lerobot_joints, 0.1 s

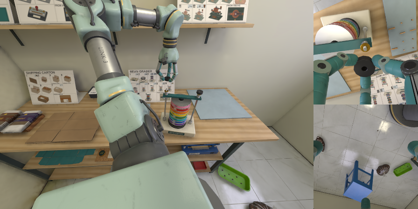R joints -46 85 76 115 -155 165 62, 281 -518 321, 1 0 -100, 42 91 0, 140, tips 0 -79 146, 67 39 146, -68 39 147. L joints 26 130 -29 106 -87 101 140, 243 557 388, -1 0 -100, -100 6 1, 27, tips 0 20 146, 19 -11 146, -19 -11 145. Torso joints 403. Base. Head 74 41. Camera 47 81 646, 21 73 -66, 96 -28 0
{"right_j1.pos": -46.4, "right_j2.pos": 85.1, "right_j3.pos": 76.4, "right_j4.pos": 114.7, "right_j5.pos": -155.2, "right_j6.pos": 164.7, "right_j7.pos": 62.4, "right_grip.pos": 98, "right_thumb_x.pos": 0.0, "right_thumb_y.pos": -78.5, "right_thumb_z.pos": 146.3, "right_index_x.pos": 67.0, "right_index_y.pos": 38.6, "right_index_z.pos": 146.3, "right_middle_x.pos": -67.5, "right_middle_y.pos": 38.7, "right_middle_z.pos": 146.5, "left_j1.pos": 25.7, "left_j2.pos": 129.7, "left_j3.pos": -28.8, "left_j4.pos": 105.6, "left_j5.pos": -86.5, "left_j6.pos": 101.1, "left_j7.pos": 139.9, "left_grip.pos": 19, "left_thumb_x.pos": 0.0, "left_thumb_y.pos": 19.6, "left_thumb_z.pos": 145.6, "left_index_x.pos": 19.1, "left_index_y.pos": -11.1, "left_index_z.pos": 145.9, "left_middle_x.pos": -19.1, "left_middle_y.pos": -11.5, "left_middle_z.pos": 145.4, "t1.pos": 402.7, "forward.pos": 0.0, "left.pos": 0.0, "turn_left.pos": 0.0, "pan.pos": 73.6, "tilt.pos": 40.9}

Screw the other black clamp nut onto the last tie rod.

{"right_j1.pos": -46.4, "right_j2.pos": 85.1, "right_j3.pos": 76.4, "right_j4.pos": 114.6, "right_j5.pos": -155.2, "right_j6.pos": 164.6, "right_j7.pos": 62.5, "right_grip.pos": 98, "right_thumb_x.pos": 0.0, "right_thumb_y.pos": -78.6, "right_thumb_z.pos": 146.9, "right_index_x.pos": 67.1, "right_index_y.pos": 38.7, "right_index_z.pos": 146.2, "right_middle_x.pos": -67.6, "right_middle_y.pos": 38.7, "right_middle_z.pos": 146.9, "left_j1.pos": 26.4, "left_j2.pos": 128.7, "left_j3.pos": -29.8, "left_j4.pos": 106.9, "left_j5.pos": -87.1, "left_j6.pos": 99.4, "left_j7.pos": 143.1, "left_grip.pos": 8, "left_thumb_x.pos": 0.0, "left_thumb_y.pos": 9.2, "left_thumb_z.pos": 141.1, "left_index_x.pos": 4.1, "left_index_y.pos": -2.3, "left_index_z.pos": 137.9, "left_middle_x.pos": -5.3, "left_middle_y.pos": -4.6, "left_middle_z.pos": 138.6, "t1.pos": 402.7, "forward.pos": -0.1, "left.pos": 0.0, "turn_left.pos": 0.0, "pan.pos": 73.5, "tilt.pos": 40.9}
